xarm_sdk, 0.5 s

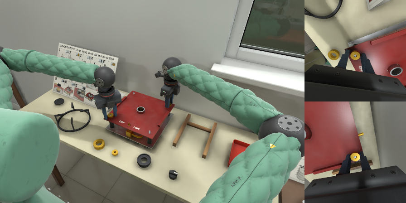R 768 141 100, 0 0 -100, 99 14 0, 27. L 516 299 99, 0 0 -100, 93 -37 0, 36. Base. Camera 121 -279 731, 60 49 -63, 64 -76 2
right.set_servo_cartesian([767.6, 140.8, 99.7, -179.8, 0.2, 98.1])
right.set_gripper_position(205)
left.set_servo_cartesian([516.2, 299.1, 98.7, -179.8, -0.1, 68.6])
left.set_gripper_position(277)
base.move(0.0, 0.0, 0.0)

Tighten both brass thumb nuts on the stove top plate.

right.set_servo_cartesian([767.7, 141.3, 100.0, -179.9, 0.1, 97.9])
right.set_gripper_position(137)
left.set_servo_cartesian([515.8, 299.4, 98.9, -179.8, 0.1, 51.1])
left.set_gripper_position(107)
